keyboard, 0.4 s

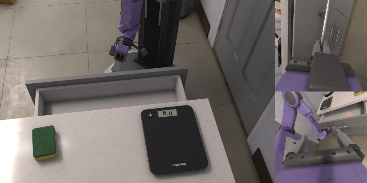R -228 624 1063, 60 40 -70, -80 36 -48, 94. L -80 970 793, -28 52 -81, -7 83 55, 12. Camera 1775, 1 80 60, 100 -1 0

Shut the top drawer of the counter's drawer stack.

L> d12 s93 x12
